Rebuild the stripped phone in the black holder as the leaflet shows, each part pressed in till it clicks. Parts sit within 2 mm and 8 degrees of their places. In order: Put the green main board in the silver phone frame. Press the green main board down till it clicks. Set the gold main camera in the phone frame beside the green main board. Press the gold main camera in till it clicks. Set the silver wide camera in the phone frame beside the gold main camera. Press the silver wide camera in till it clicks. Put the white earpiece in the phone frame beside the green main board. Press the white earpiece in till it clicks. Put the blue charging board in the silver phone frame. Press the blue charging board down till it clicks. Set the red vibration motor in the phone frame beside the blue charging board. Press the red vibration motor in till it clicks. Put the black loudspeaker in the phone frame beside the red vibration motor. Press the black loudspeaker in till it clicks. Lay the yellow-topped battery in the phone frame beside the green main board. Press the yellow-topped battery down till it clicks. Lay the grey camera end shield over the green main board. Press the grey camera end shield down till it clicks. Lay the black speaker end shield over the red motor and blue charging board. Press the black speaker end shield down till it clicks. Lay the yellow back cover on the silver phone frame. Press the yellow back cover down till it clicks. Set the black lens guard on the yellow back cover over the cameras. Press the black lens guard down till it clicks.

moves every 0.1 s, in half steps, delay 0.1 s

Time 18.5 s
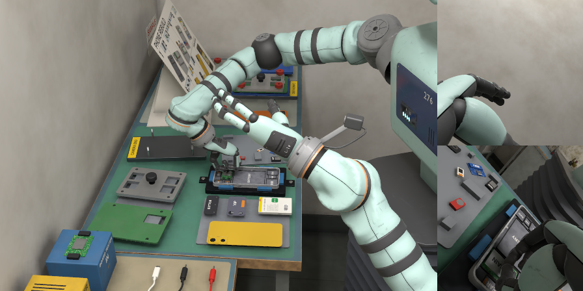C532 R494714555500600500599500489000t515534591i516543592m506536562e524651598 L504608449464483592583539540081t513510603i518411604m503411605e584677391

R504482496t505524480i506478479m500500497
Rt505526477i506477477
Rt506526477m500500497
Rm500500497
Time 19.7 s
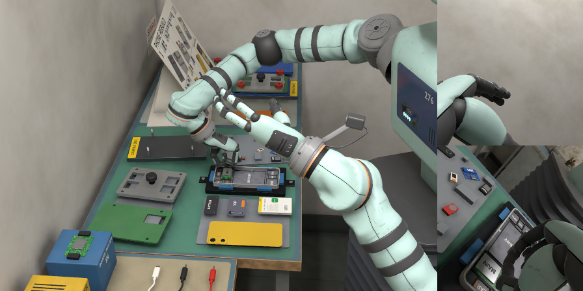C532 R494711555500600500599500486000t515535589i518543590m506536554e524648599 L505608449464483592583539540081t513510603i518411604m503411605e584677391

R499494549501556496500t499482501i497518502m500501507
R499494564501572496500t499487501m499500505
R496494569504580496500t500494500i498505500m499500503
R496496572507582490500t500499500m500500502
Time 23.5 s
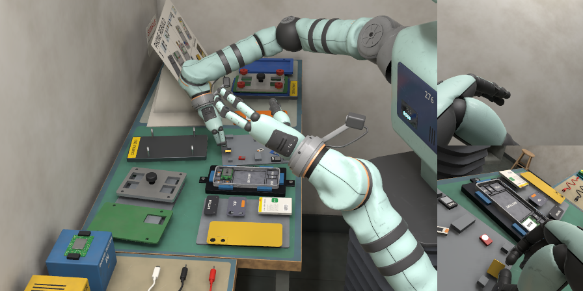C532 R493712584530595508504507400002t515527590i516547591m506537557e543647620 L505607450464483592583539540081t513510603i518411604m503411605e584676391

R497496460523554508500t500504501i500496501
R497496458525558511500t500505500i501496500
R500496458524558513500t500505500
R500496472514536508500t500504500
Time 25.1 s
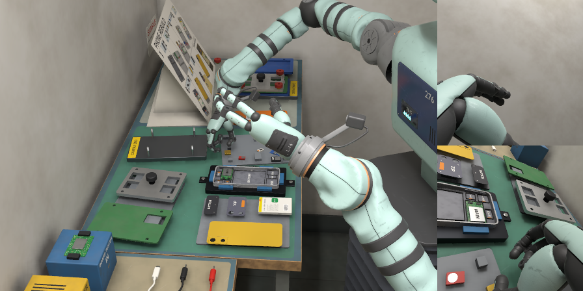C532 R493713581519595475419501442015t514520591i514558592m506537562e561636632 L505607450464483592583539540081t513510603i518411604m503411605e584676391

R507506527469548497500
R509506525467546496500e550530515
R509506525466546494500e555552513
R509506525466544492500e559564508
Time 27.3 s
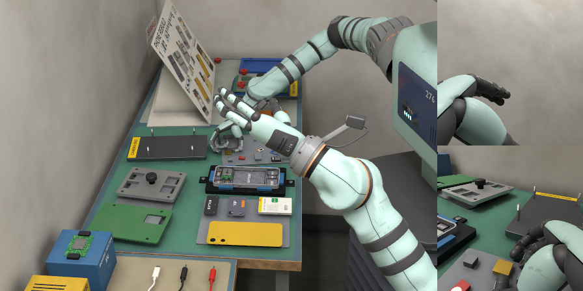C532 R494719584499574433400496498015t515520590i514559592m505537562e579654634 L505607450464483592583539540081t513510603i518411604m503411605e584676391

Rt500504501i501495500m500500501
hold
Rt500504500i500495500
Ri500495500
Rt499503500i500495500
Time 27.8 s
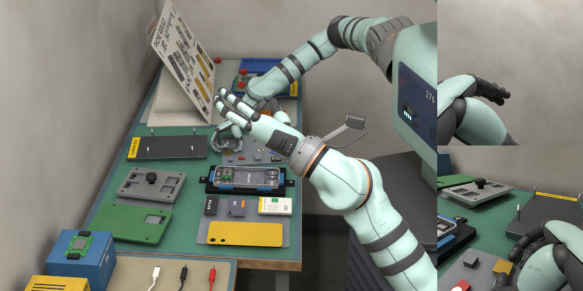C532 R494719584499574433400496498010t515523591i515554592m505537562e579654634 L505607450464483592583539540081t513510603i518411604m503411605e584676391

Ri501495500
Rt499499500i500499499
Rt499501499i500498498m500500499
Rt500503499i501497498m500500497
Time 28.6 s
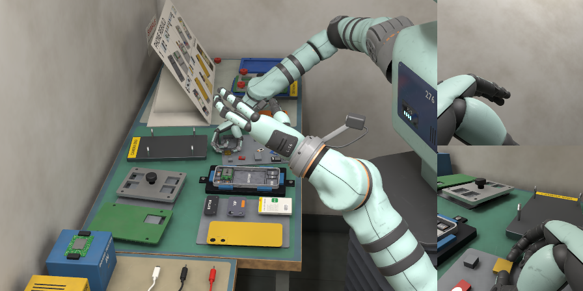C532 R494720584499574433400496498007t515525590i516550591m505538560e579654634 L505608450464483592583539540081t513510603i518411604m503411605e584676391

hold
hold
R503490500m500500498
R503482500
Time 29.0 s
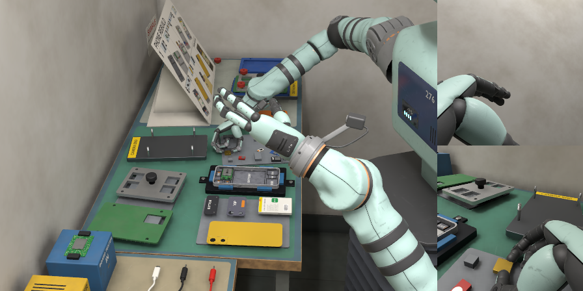C532 R494720584499574433400496498007t515525590i515550592m505538557e579654634 L505607450464483592583539540081t513510603i518411604m503411605e584676391

R501474499m500500498
R501472499t500501499i500497499m500499499
R503478500500494506500m500499501
R504486501499488513500
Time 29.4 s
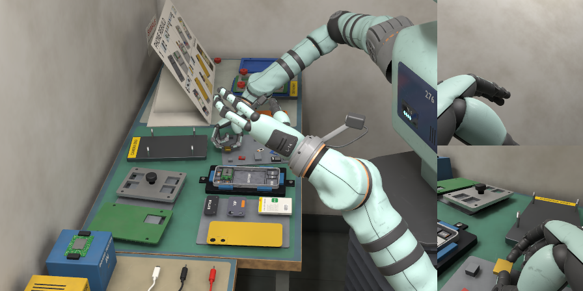C532 R494715584498574433400496498006t515525590i515550592m505537555e580651635 L505607450464483592583539540081t513510603i518411604m503411605e584676391

R506492503499478521500
R507496504501470530500
R507496504504468533500
R507496504506468534500
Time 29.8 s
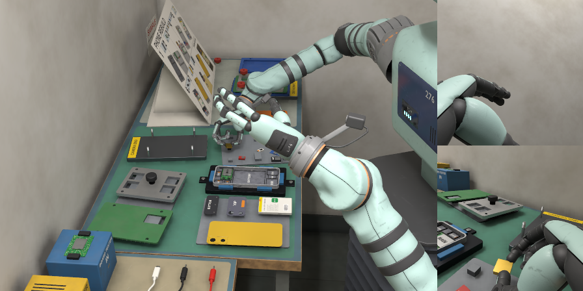C532 R495714585498574433403481483006t515525590i515551592m505537556e585661632 L505607450464483592583539540081t513510603i518411604m503411605e584676391

R507496501507466533500
R508498503510468533500e497546475
R508496503513468533500
R508496503513470533500
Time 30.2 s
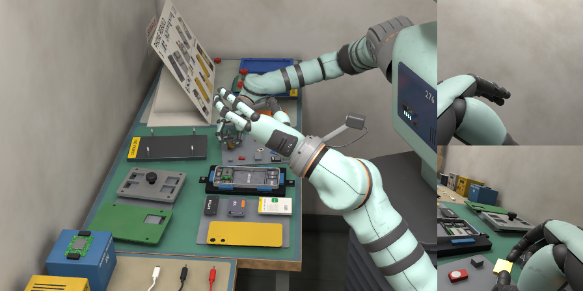C532 R496714586495577437418460458006t515525590i515551592m505537556e587673627 L505608450464483592583539540081t513510603i518411604m503411605e584676391

R508496503516470533500
R508496503517472534500
R508496503518474533500
R508496503521474532500
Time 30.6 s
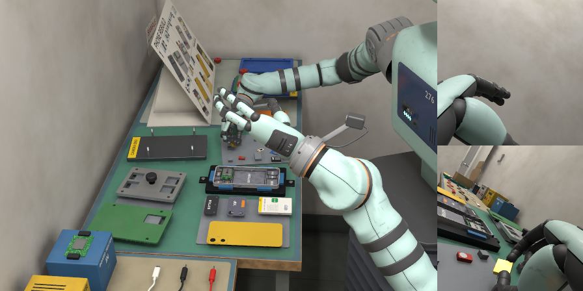C532 R498714587488582444442449437006t515525590i515551592m505537556e585677624 L505607450464483592583539540081t513510603i518411604m503411605e584676391

R510496501523476534500
R510496501523478534500
R510496501526478534500
R510496501527480532500
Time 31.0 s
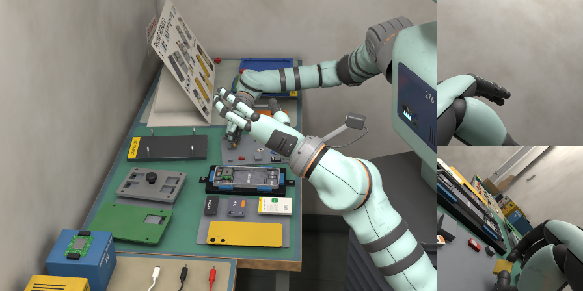C532 R499714588475586455469449420006t515525590i515551592m505537556e586678623 L505607450464483592583539540081t513510603i518411604m503411605e584676391

R510496501527484532500
R510496501528486534500
R511498503528486534500
R511498503530488532500
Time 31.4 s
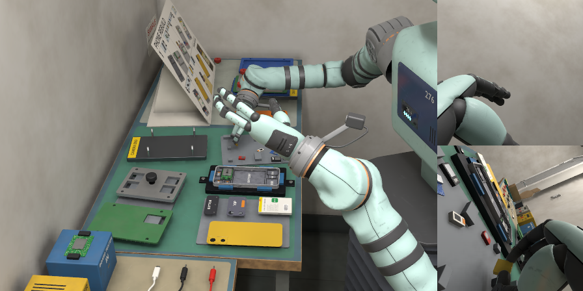C532 R500714589458586470492463407006t515525590i515551592m505537556e590679623 L505607450464483592583539540081t513510603i518411604m503411605e584676391

R510498501531490534500
R510500501531492534500
R510498501525496528500
R507500501520498523500
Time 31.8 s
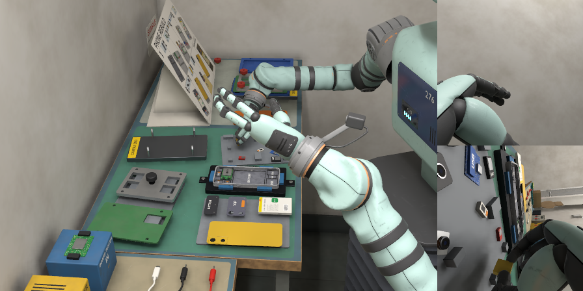C532 R501714590439578485506486401006t515525590i515551592m505537556e596682621 L505607450464483592583539540081t513510603i518411604m503411605e584676391

R504506499513498513500
R503510500
R503506500
hold
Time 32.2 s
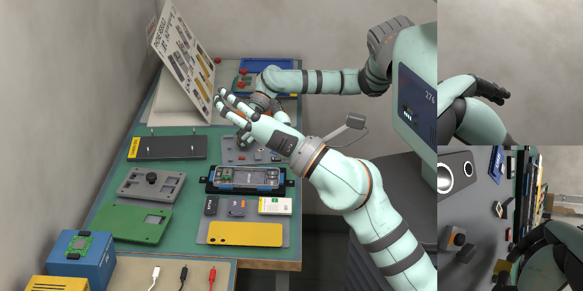C532 R502716591431572492509497400006t515525590i515551592m505537556e600684618 L505608450464483592583539540081t513510603i518411604m503411605e584676391

hold
hold
R501502499494500500500
R500506500492500500500
R504504501
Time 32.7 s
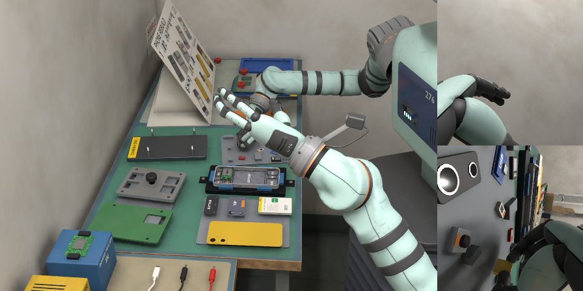C532 R502716590431572490509495401006t515525590i515551592m505537556e600685618 L505607450464483592583539540081t513510603i518411604m503411605e584676391

R508500500
R508498500t501501500m500500501
R508500500
R508500500m500500501
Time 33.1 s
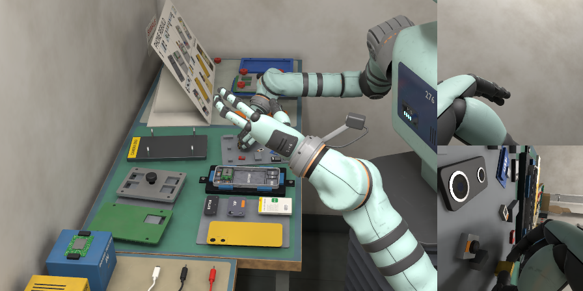C532 R503717591431572489509493401006t515525590i515551592m505537556e601685617 L505607450464483592583539540081t513510603i518411604m503411605e584676391

R508500500i500498499m500500501
R506500500t500501499
R506502500m500500501
R506502500
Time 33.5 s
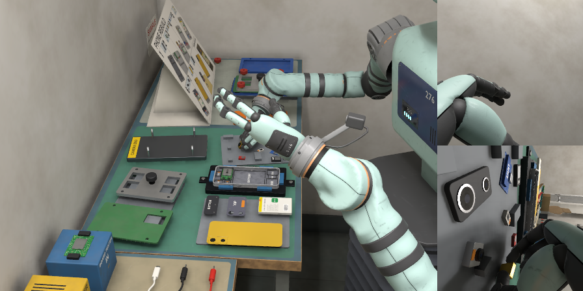C532 R504718591431572489509493401006t515525591i515550592m505537558e602685617 L505608450464483592583539540081t513510603i518411604m503411605e584676391

R506502500i500498499
R506500500t499501500
Rt500505501i501496501m500500504
hold
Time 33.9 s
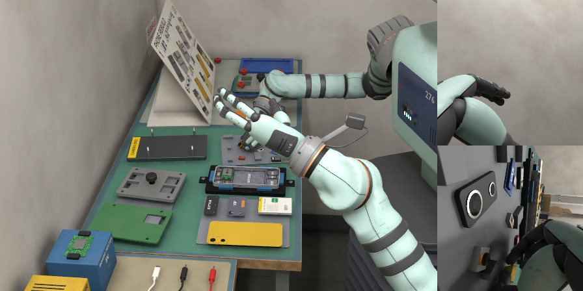C532 R505719591431572489509493401004t514526590i515548591m505537558e603686616 L505607450464483592583539540081t513510603i518411604m503411605e584676391

Rt500505500i500495500
Rt500499500i499506499
Rt500491500i498514499m500500501
Rt500488501i498515499
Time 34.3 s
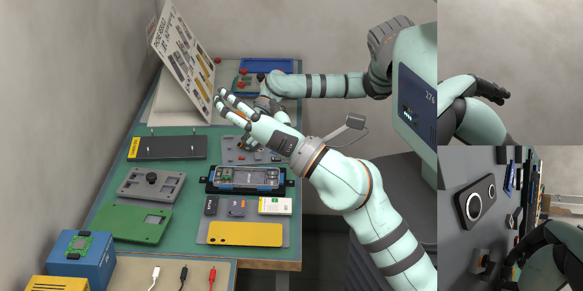C532 R505719591431572489509493401000t514530590i516546592m505536562e603686616 L505608449464483592583539540081t513510603i518411604m503411605e584676391

Rt500488502i499508500
Rt500492500i500502500
Rt500494500
hold
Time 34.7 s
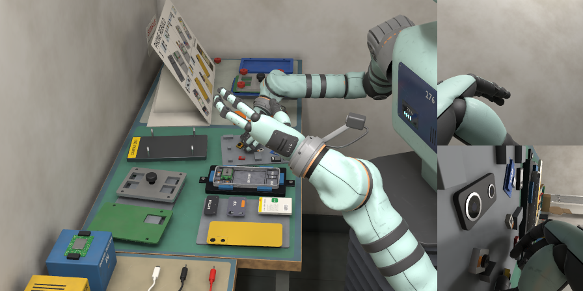C532 R505719591431572489509493401016t514519591i514559591m505536562e603686616 L505607449464483592583539540081t513510603i518411604m503411605e584676391

R504488501t501498500
R507478501t501499500
R507476499501500496500t501503500
R504478499501500487500t500504500
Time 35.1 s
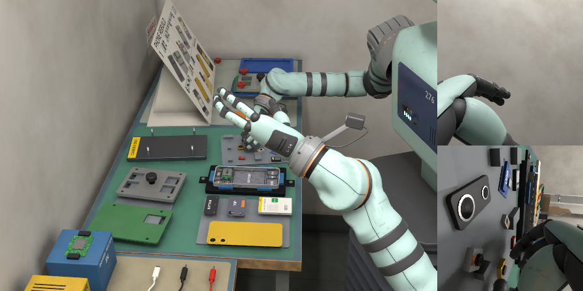C532 R506717591431572489509493401019t514516590i514559591m505536562e604685617 L505608450464483592583539540081t513510603i518411604m503411605e584676391

R496482499504500470500
R486488497507498453500
R480490497510498442500
R482490499511498441500
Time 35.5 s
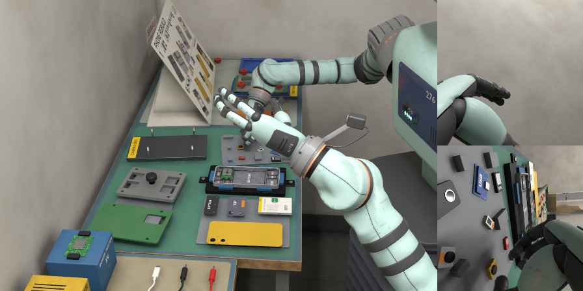C532 R505714591449585491508494400016t514519590i514559591m505536562e595675626 L505607450464483592583539540081t513510603i518411604m503411605e584676391

R483488497511498441500
R484490499511498446500
R492494500508500463500
R496498499504500479500
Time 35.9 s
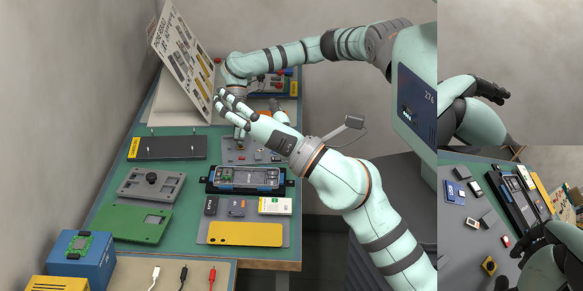C532 R502713591491600499508499400016t514520590i514559591m505536562e571660630 L504608450464483592583539540081t513510603i518411604m503411605e584677391

hold
hold
hold
R508504497500504500500i500499500
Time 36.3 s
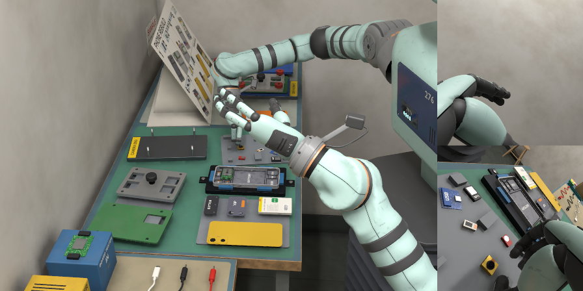C532 R502714591500600500508500400016t514520590i514559591m505536562e567659629 L505607450464483592583539540081t513510603i518411604m503411605e584677391

R514512494500506500500t500505499i501494498m500500498
R514514494499506501500t500501500i500499500m500501500
R514516494499506501500t500506498i501494498m500500499
R510516496t500499500i499502501m500500501
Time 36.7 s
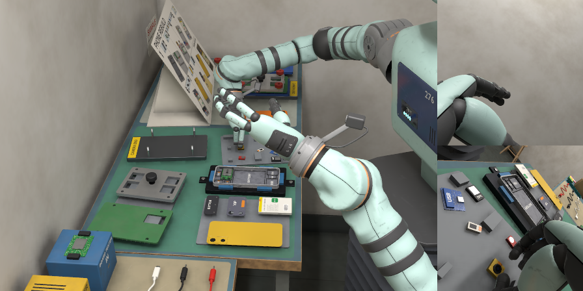C532 R503716590500600500504500400011t514522590i515556590m505537561e569660630 L505608450464483592583539540081t513510603i518411604m503411605e584677391

R504514499500502500500t500498501
R503506500
hold
hold
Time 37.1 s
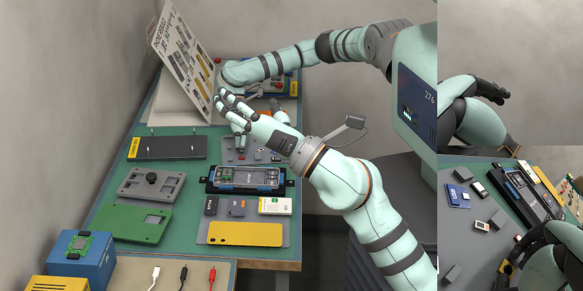C532 R504720590500600500502500400013t514522590i514557591m505537562e570662629 L505608450464483592583539540081t513510603i518411604m503411605e584676391

Rt500503500i500497500
Rt500505500i500495500
hold
Ri501495500
Ri501495500
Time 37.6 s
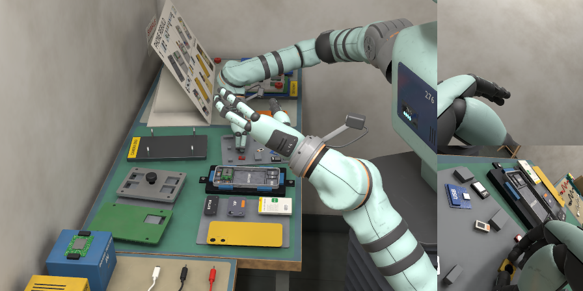C532 R505720590500600500502500400007t514525591i515553592m505537562e570662629 L505607450464483592583539540081t513510603i518411604m503411605e584677391

Rt500502500i500497500
Rt500499499i500499499
Rt500502498i500497498m500500498
R501496499t501502498m500500497
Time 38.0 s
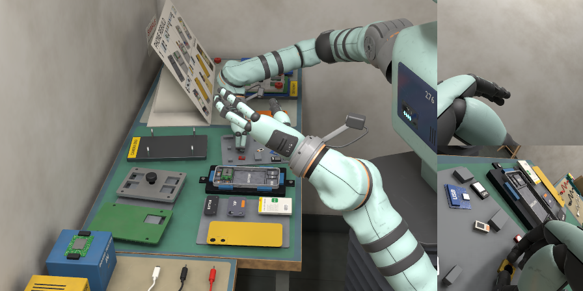C532 R505719590500600500502500400006t514525590i515551592m505537562e570662629 L505607450464483592583539540081t513510603i518411604m503411605e584677391

R501484499t501503499i501496499
R501472499m500500497
R501470499500494500500t500504499
R501474493500486500500m500500497
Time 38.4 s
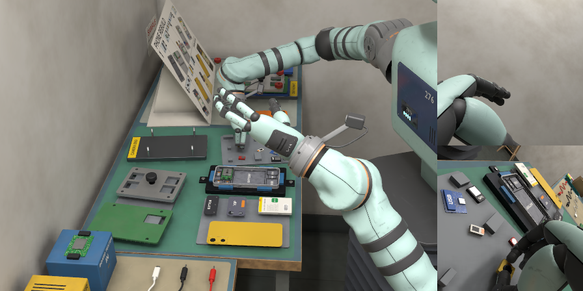C532 R504716590500600500503500400006t515525590i515550592m505537559e570660630 L505607450464483592583539540081t513510603i518411604m503411605e584677391

R496482482499468501500
R491492472496446501500
R487494465496428501500t501504498i500496498m500500498
R487494459497418503500
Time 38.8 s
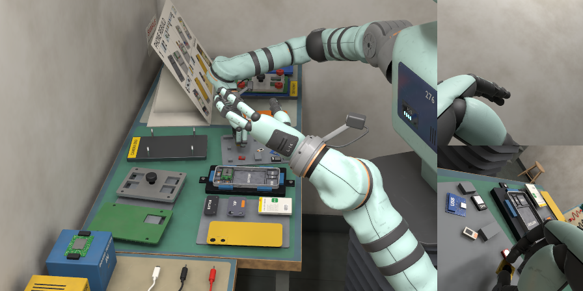C532 R503714585500600498534498406006t514525591i515550592m505537556e563660627 L505607450464483592583539540081t513510603i518411604m503411605e584677391

R487494456497416503500
R487494456499416504500
R489494458497414506500
R487494459497414506500
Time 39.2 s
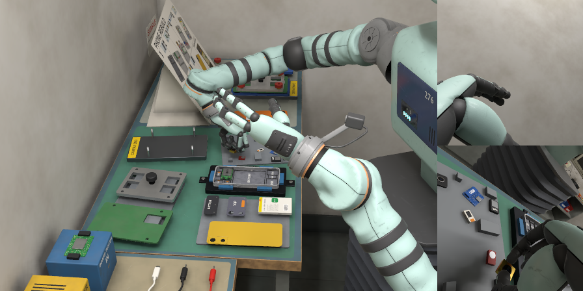C532 R499713576499600495584498445006t515525591i515550592m505537555e546661617 L505608450464483592583539540081t513510603i518411604m503411605e584677391

R486494458497414506500e438482446
R487496456497416506500e441466452
R489496458499416507500e446460455
R487494459497416508500e453464456
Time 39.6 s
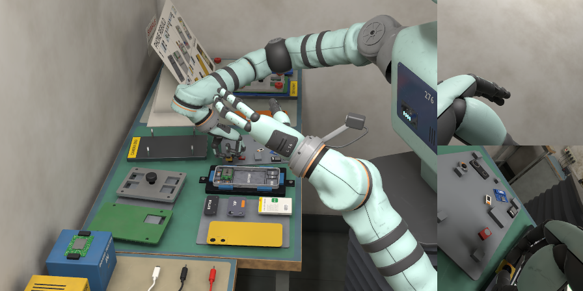C532 R496713566499600492600501509006t515525591i515550592m505537555e533657606 L505608449464483592583539540081t513510603i518411604m503411605e584677391

R487494459497416508500e460468458
R489494458497414508500e467476459
R487494459497416508500e476484465
R487496459497416511500e484494470
